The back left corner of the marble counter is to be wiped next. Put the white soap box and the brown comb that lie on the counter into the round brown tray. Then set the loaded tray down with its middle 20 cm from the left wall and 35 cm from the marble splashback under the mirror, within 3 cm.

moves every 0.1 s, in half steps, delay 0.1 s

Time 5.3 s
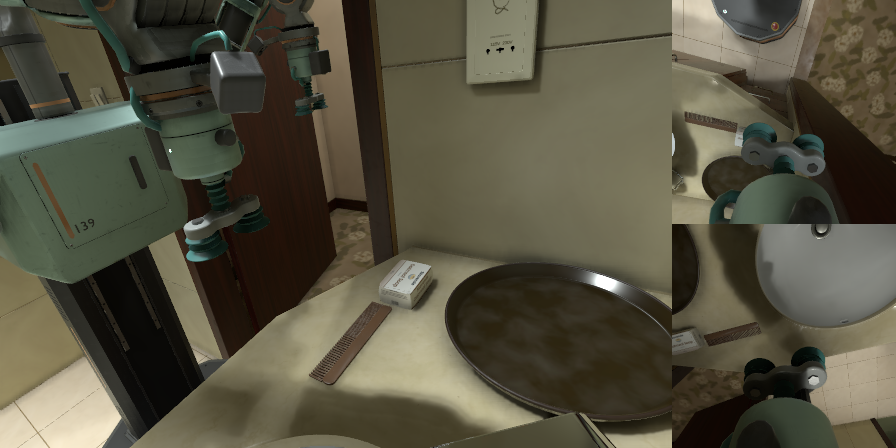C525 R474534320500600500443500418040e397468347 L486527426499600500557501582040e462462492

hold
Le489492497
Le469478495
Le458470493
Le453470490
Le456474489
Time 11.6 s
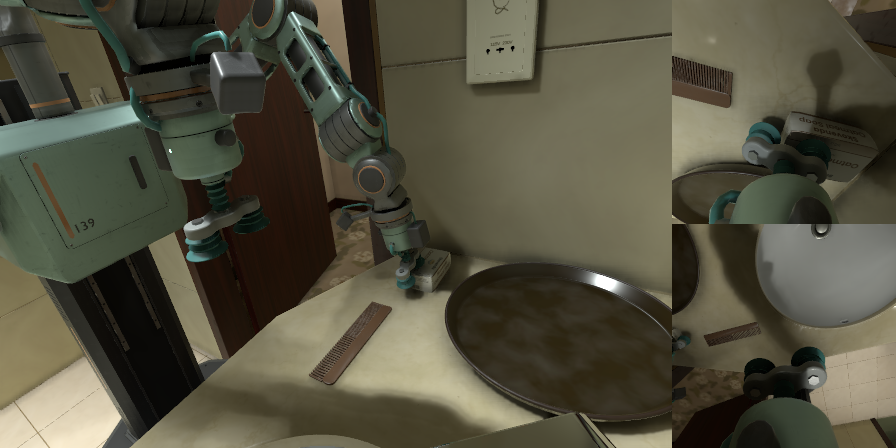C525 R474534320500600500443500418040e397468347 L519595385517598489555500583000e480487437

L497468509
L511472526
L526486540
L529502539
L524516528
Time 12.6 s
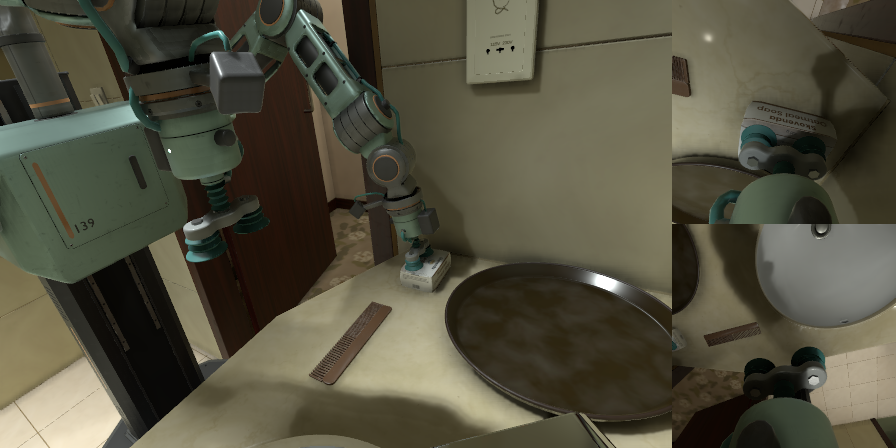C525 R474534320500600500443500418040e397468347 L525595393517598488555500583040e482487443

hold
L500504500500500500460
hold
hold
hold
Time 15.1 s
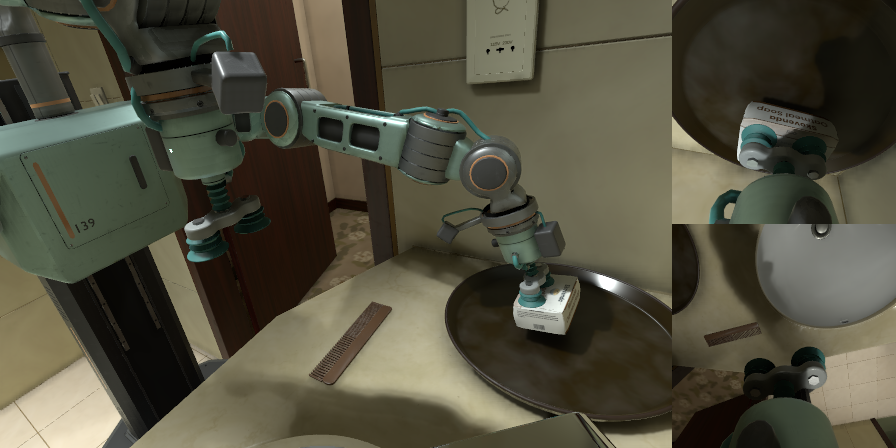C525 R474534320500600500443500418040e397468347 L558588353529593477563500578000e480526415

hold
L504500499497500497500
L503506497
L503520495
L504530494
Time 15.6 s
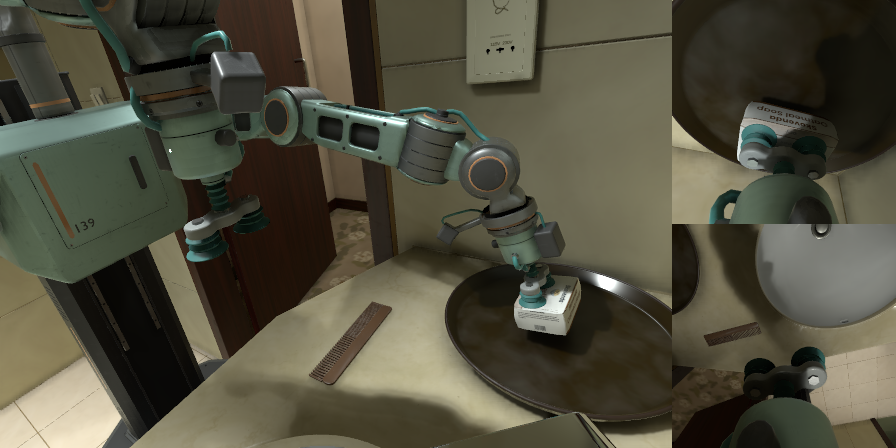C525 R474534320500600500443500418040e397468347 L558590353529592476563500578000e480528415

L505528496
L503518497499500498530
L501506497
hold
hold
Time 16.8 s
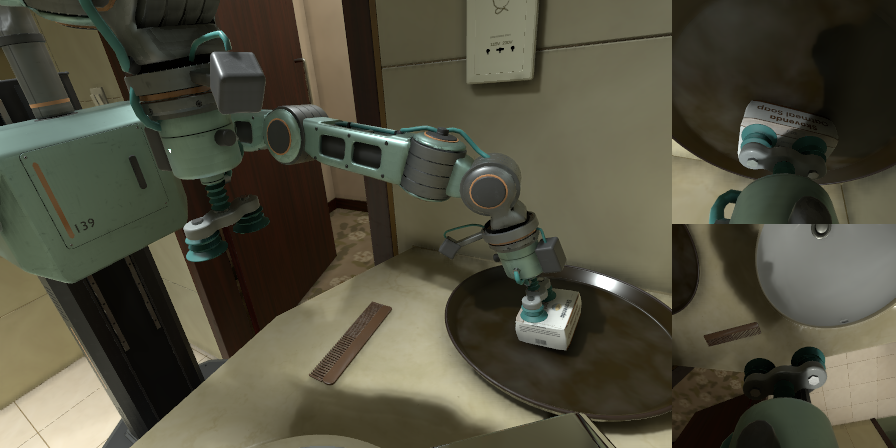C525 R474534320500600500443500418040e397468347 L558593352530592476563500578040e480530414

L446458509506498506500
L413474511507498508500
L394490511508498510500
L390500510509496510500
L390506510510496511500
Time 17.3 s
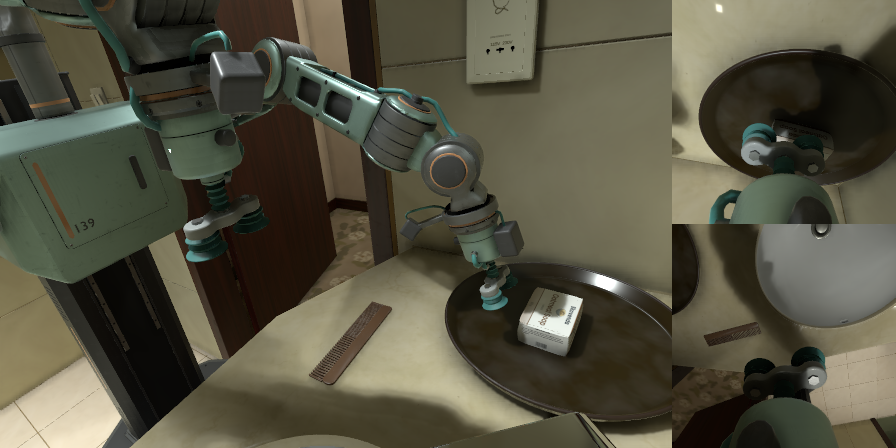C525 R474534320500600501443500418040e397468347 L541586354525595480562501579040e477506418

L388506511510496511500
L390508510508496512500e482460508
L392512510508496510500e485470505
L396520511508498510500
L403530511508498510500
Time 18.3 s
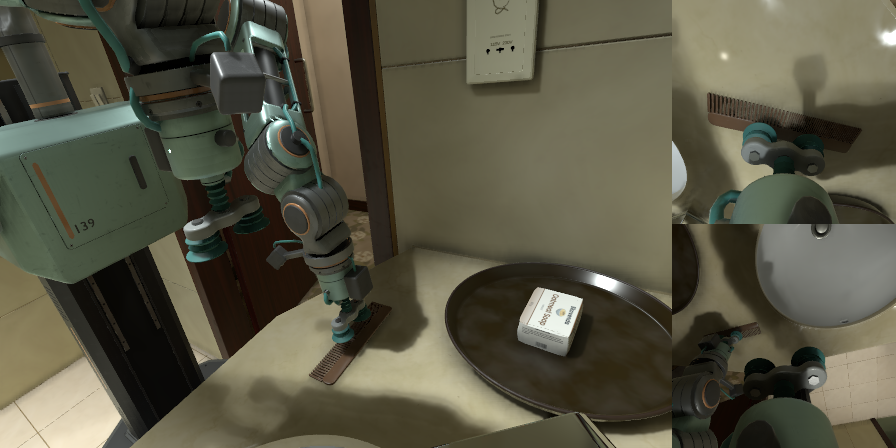C525 R474534320500600501443500418040e397468347 L492595357511599492557500582040e469491418

hold
hold
L502514499
L502530499
L504532499
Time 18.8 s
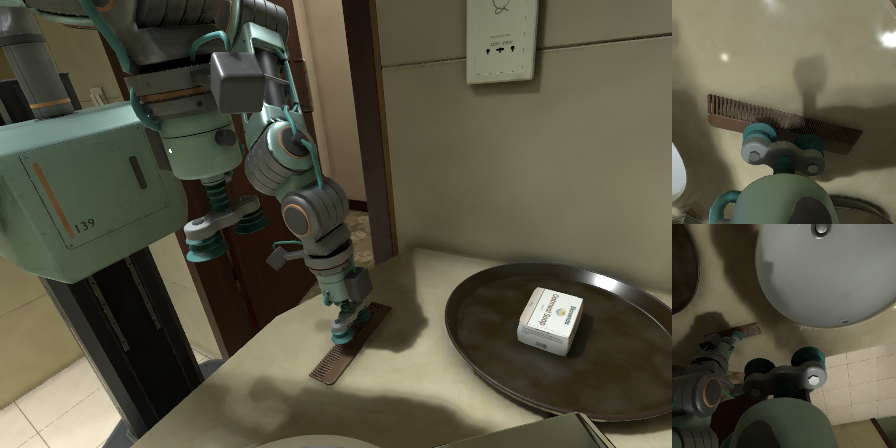C525 R474534320500600500443500418040e397468347 L492597357510599492557500582040e470493417

L504524499
L502520499
L500516500
L500510500
L500506500
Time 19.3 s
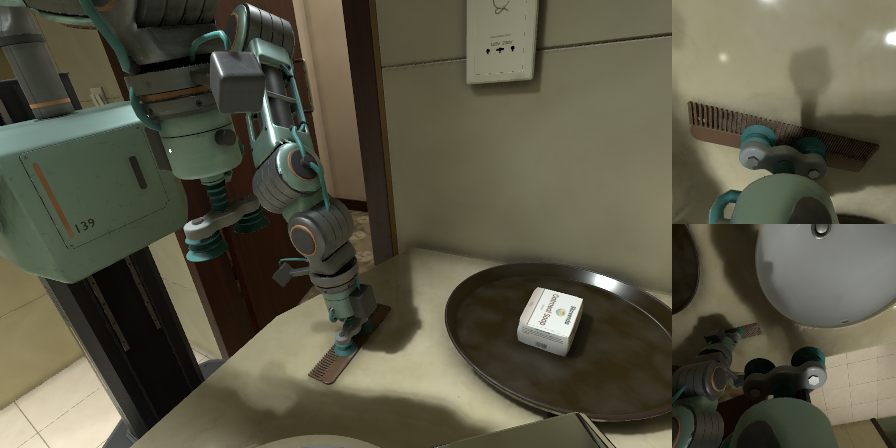C525 R474534320500600500443500418040e397468347 L493603357510599492557500582040e471496415

hold
L500502500500500500460
hold
hold
hold
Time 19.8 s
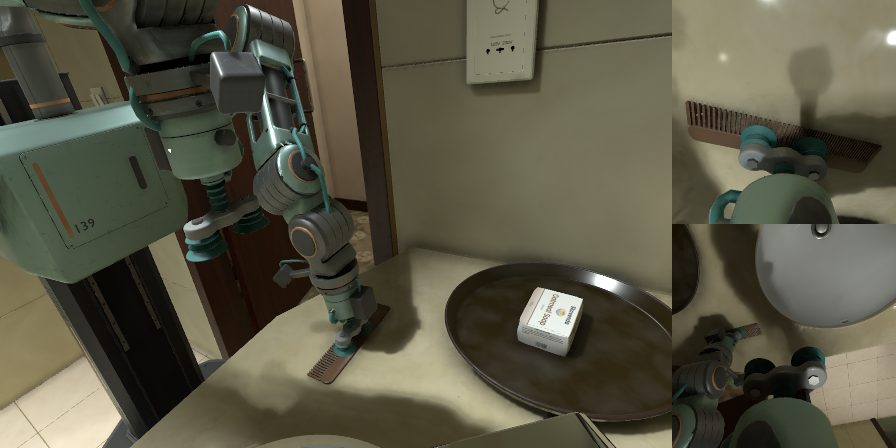C525 R474534320500600500443500418040e397468347 L493603357510599492557500582000e471497415

hold
hold
hold
hold
L506476500
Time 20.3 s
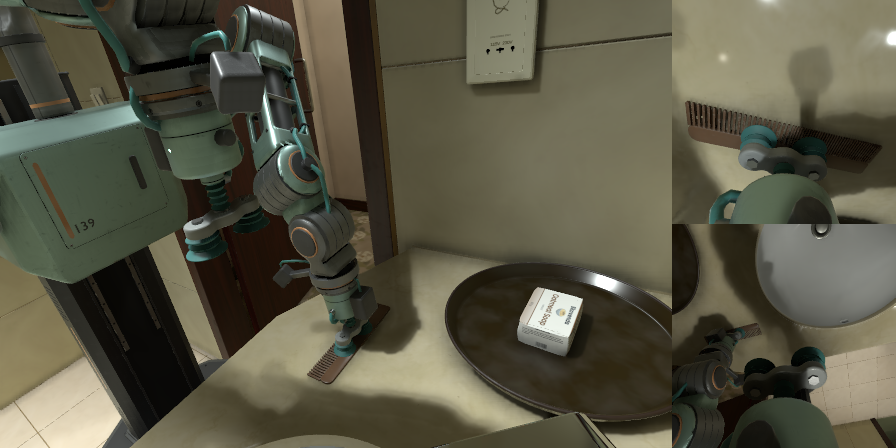C525 R474534320500600500443500418040e397468347 L493603357510599493557500582000e471497415

L515448501
L537438503
L560446504499502498500
L582468505499504498500
L597488506
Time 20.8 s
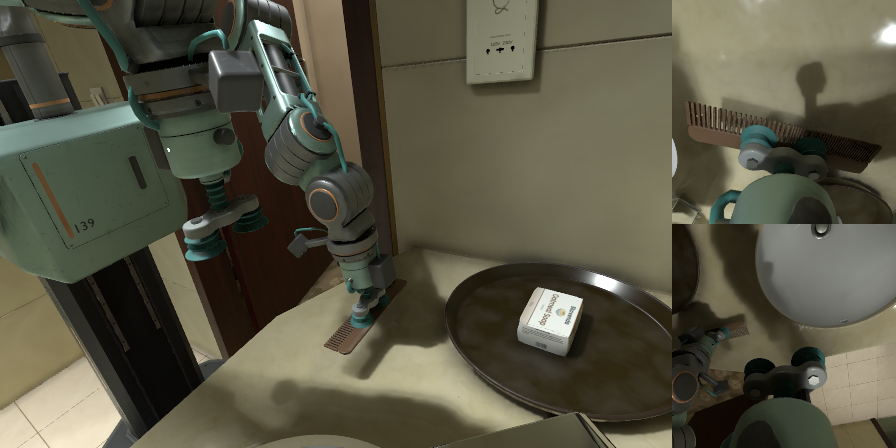C525 R474534320500600500443500418040e397468347 L505591358511599492559500581000e471492419

L601498507497502499500
L601500507497504497500
L601500507
L599502506497502497500
L590510500497504497500
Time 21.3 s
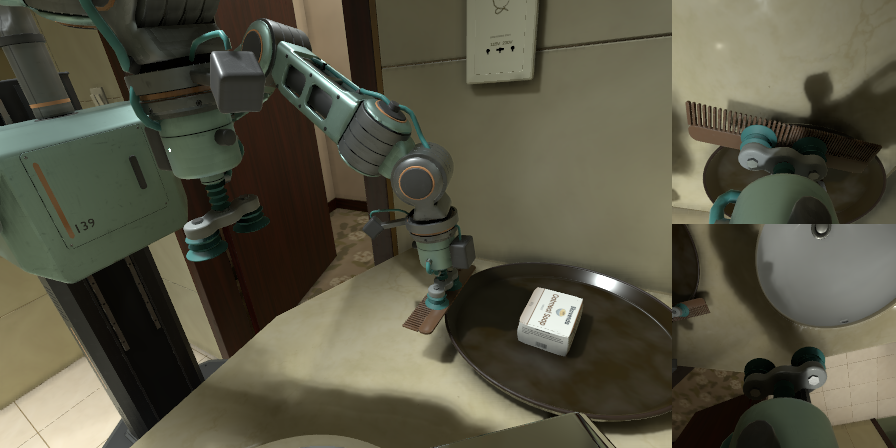C525 R474534320500600500443500418040e397468347 L533590361511599491561501579000e477505418

L583520496
L566528491
L549530488
L525518492
L507506496
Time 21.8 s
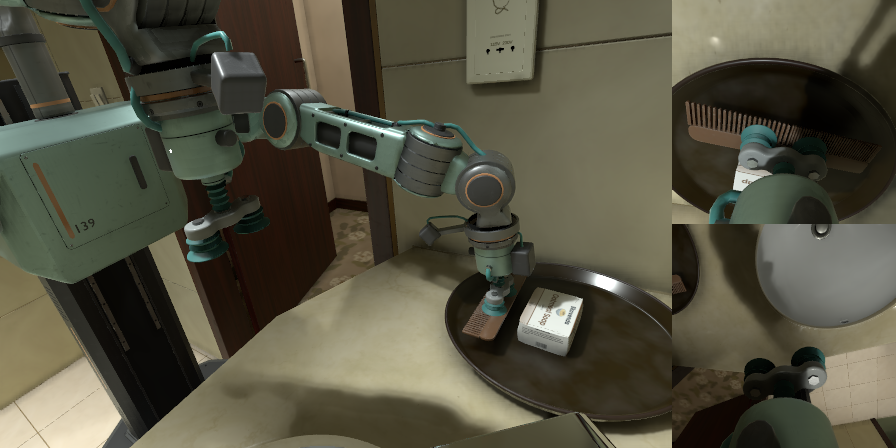C525 R474534320500600501443500418040e397468347 L549597360511599491562500578000e479529414

hold
hold
L502500499499500498500
L502500499
L504506499
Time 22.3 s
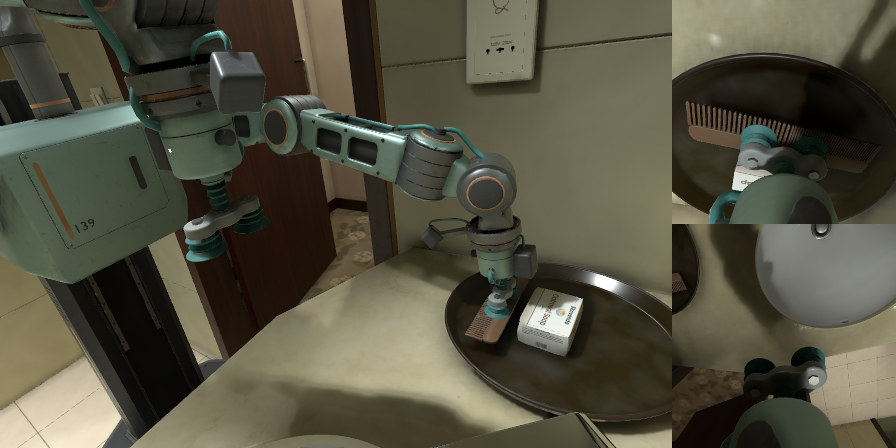C525 R474534320500600501443500418040e397468347 L549597359512599490562500578000e479529414

L505518496497500499500
L507526496
L506526498
L502518499500500500530
hold
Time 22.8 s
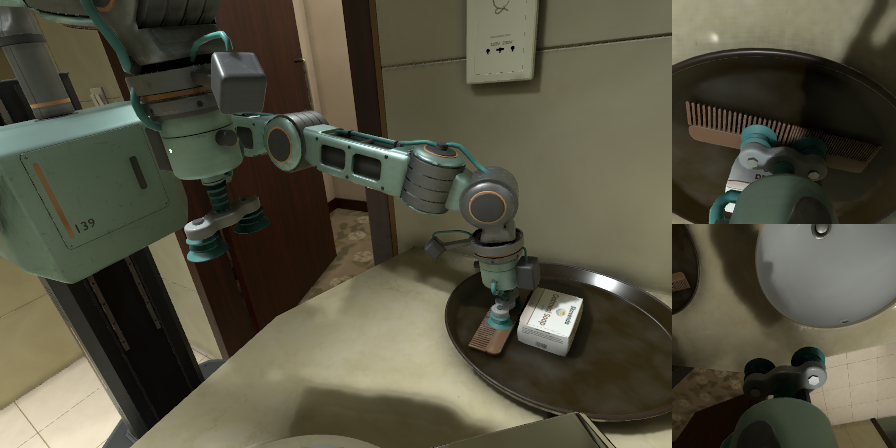C525 R474534320500600501443500418040e397468347 L550602359512599490562500578000e479537414

hold
hold
L502502499
hold
hold
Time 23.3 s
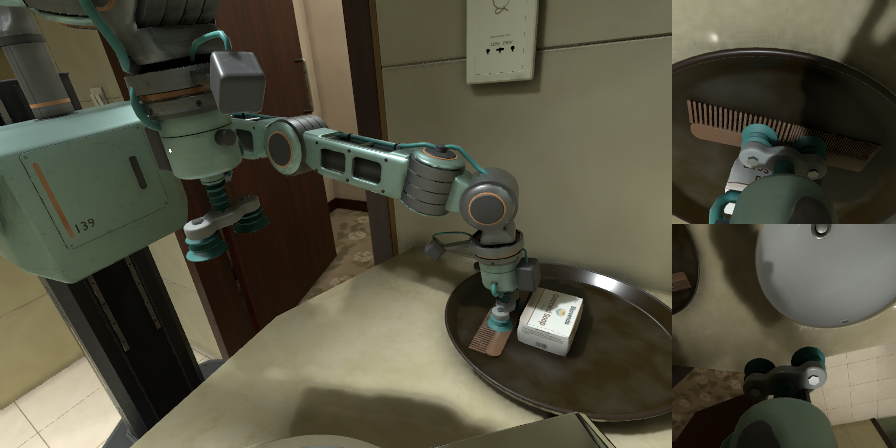C525 R474534320500600500443500418040e397468347 L550602359513599490562500578040e479538414

hold
L500482500
L497464503501500502500
L482466516506500506500
L467478528513500513500
L462490531514500517500
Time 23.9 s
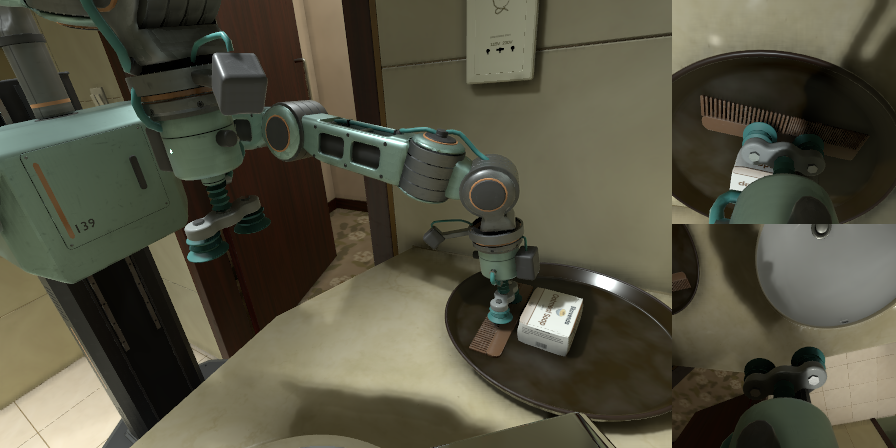C525 R474534320500600501443500418040e397468347 L547596361509599493562500578040e480526414

L465498528511500515500
L478500518508500510500
hold
hold
hold
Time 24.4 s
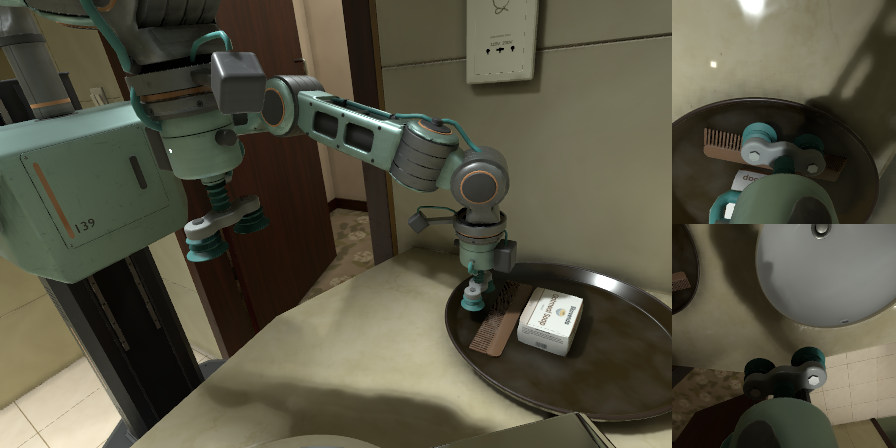C525 R474534320500600501443500418040e397468347 L541595366500600500562500578040e480522415

L497516499
L497528499500498500500
L499530498
L499524498
L500520500
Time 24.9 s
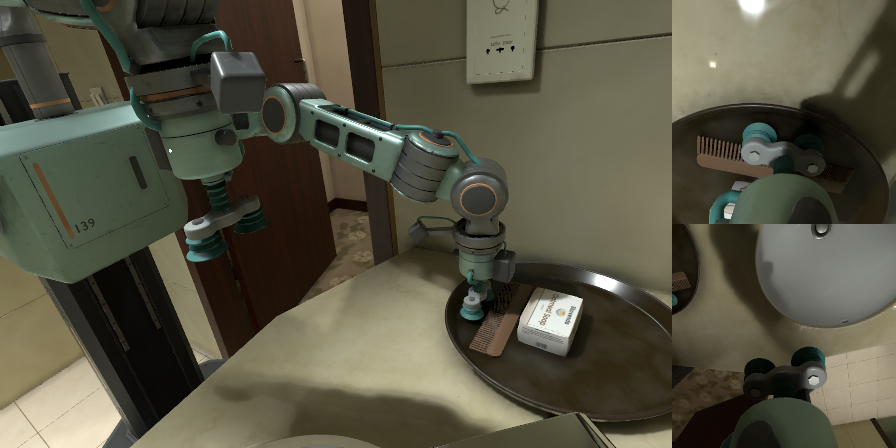C525 R474534320500600500443500418040e397468347 L541601365500600500561500579040e480526414

L500516500
L500510500
hold
hold
L500502500500500500460
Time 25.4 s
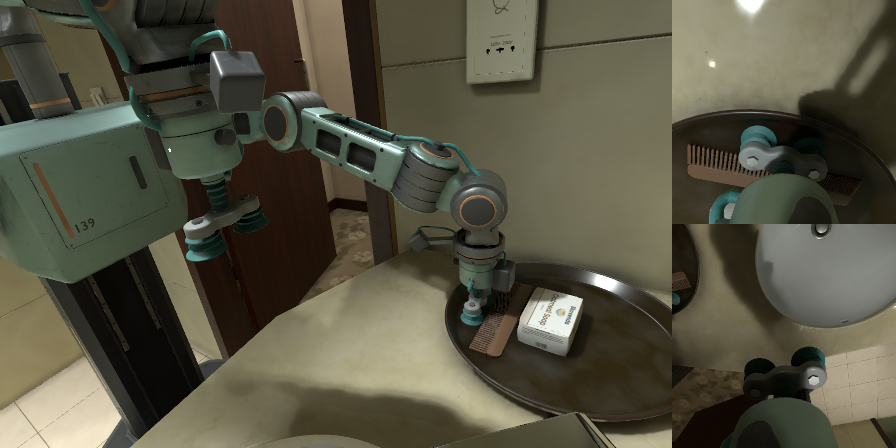C525 R474534320500600500443500418040e397468347 L541603365500600500562500579040e480528414

hold
hold
hold
hold
hold
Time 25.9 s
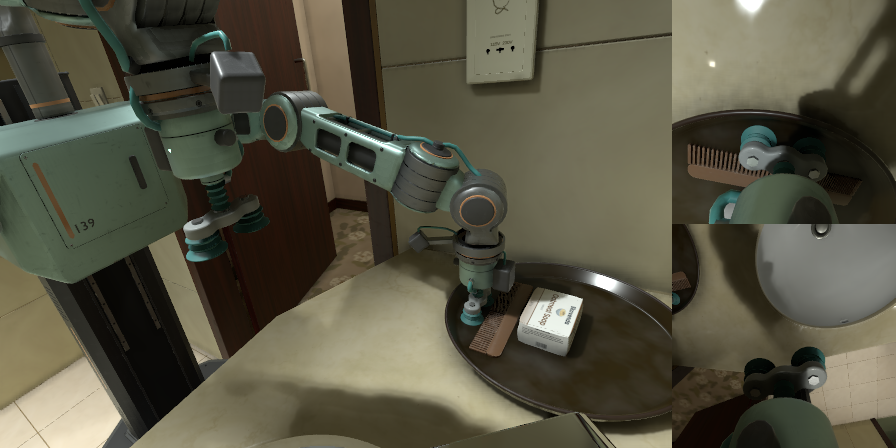C525 R474534320500600500443500418040e397468347 L541603365500600500562500579000e480528414

hold
hold
L486482502
L471464507
L449460519
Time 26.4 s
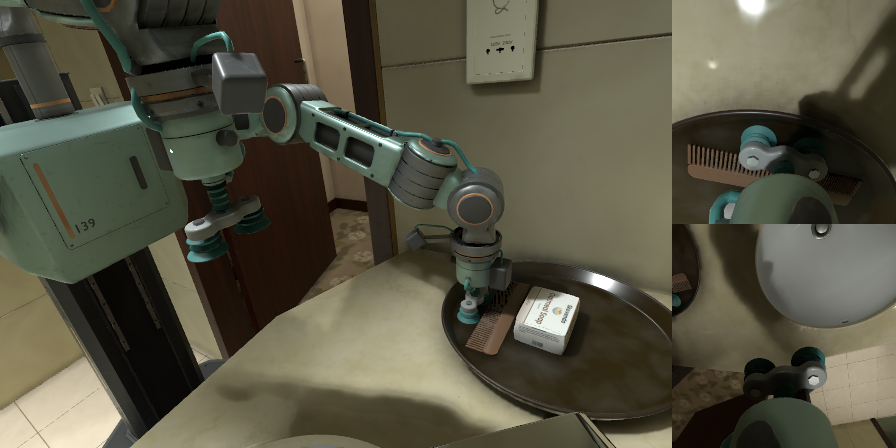C525 R474534320499600501443500418040e397468347 L538600366500600500561500579000e480520415

L428470530e502394537
L416482538e503404547
L410492542500502500500e501418548
L409498542e500434546
L410498542e499446542
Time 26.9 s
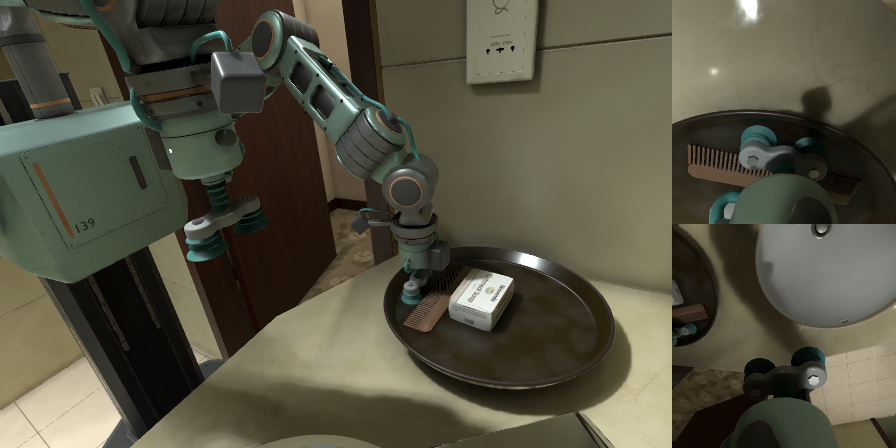C525 R474534320500600501443500418040e397468347 L515596376500600500562500579000e479495427

L410498542500500500500e497454537
L414502539e497464530
L433516532
L456528521
L478532509500500500500
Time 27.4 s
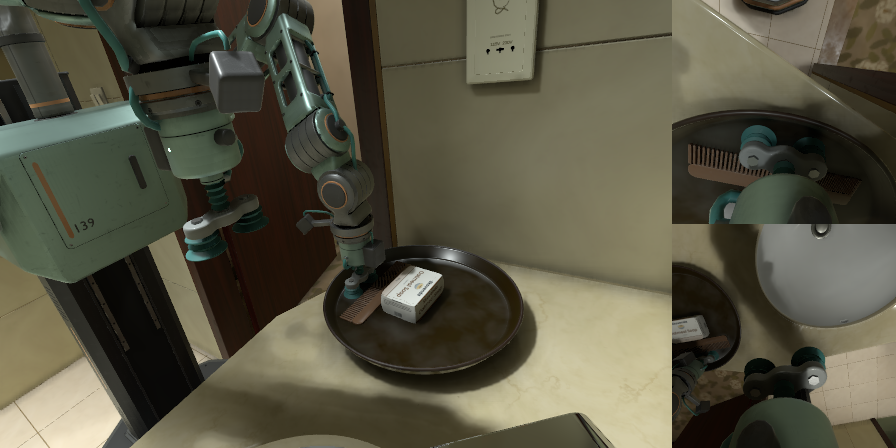C525 R474534320500600501443500418040e397468347 L495600384499600500561500579000e479488434

L490528503499500498530
L496514501
hold
hold
hold
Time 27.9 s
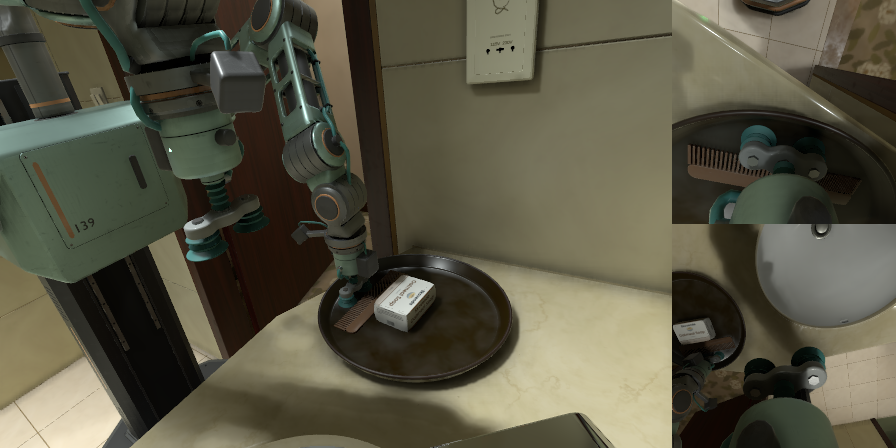C525 R474534320500600500443500418040e397468347 L494603385500600500561500579040e480490433

hold
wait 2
L499468503
L495432504
L483410514
L470402524
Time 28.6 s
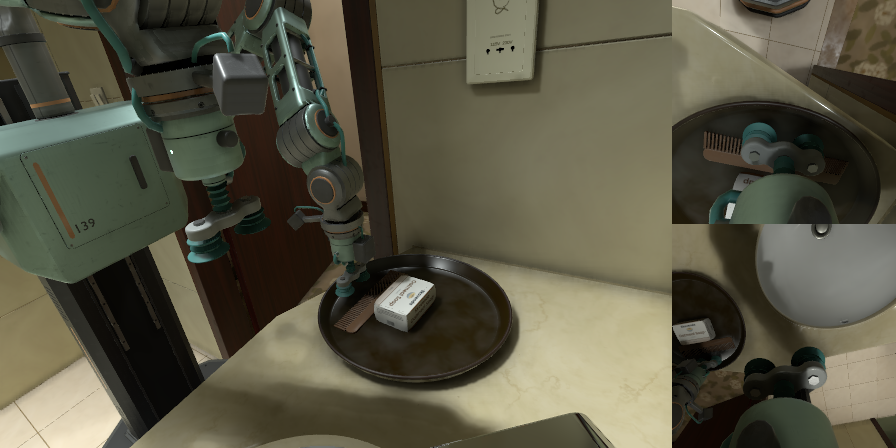C525 R474534320500600501443500418040e397468347 L493591386500600500561500579040e476481438

L465412528
L469432527
L482464516
L493490504
hold
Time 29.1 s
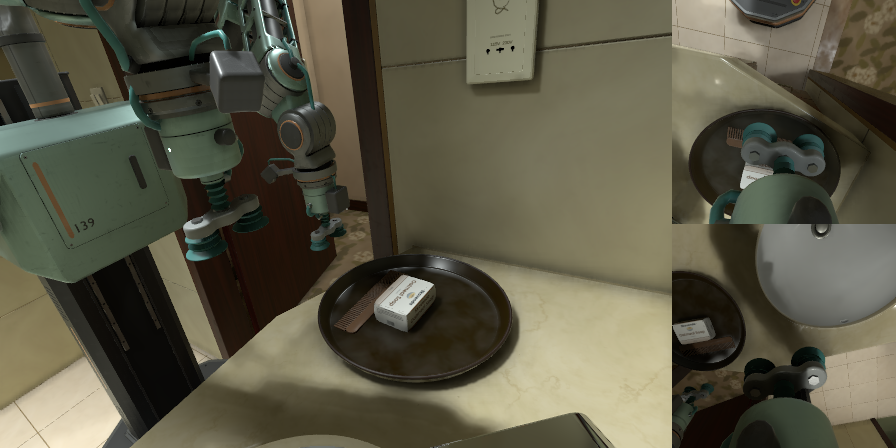C525 R474534320500600500443500418040e397468347 L486576391500600500561500579040e470470446

hold
L500500500
hold
hold
hold
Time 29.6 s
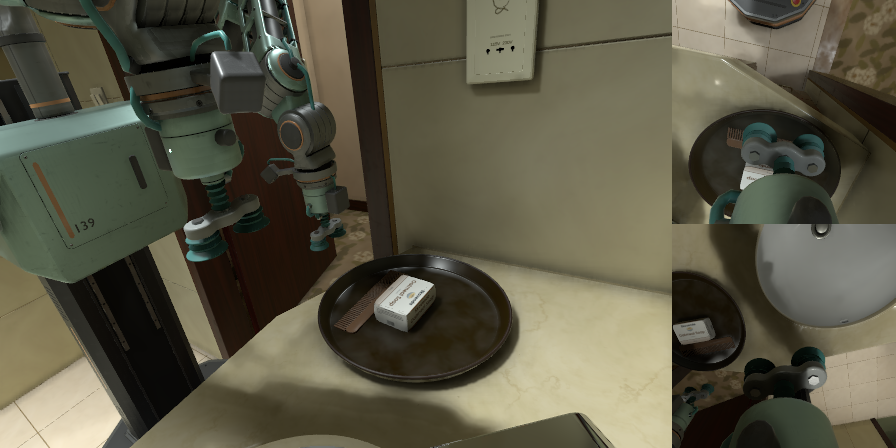C525 R474534320500600500443500418040e397468347 L486576391500600500561500579040e470470446

hold
hold
hold
hold
hold
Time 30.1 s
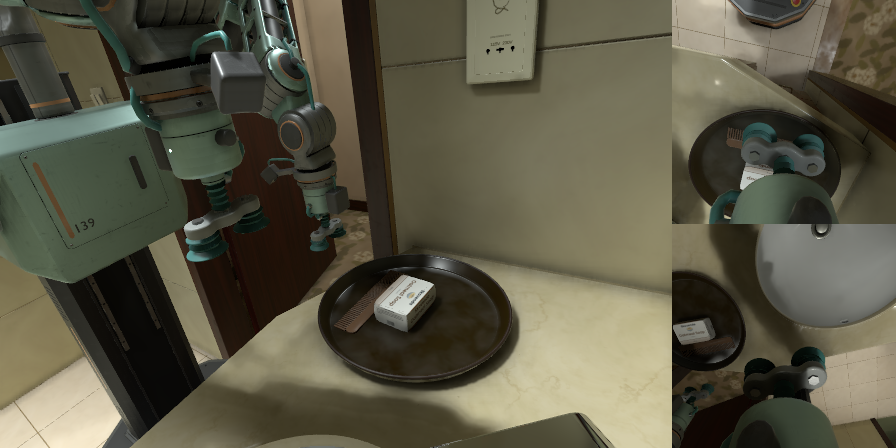C525 R474534320500600500443500418040e397468347 L486576391500600500561500579040e470470446

done
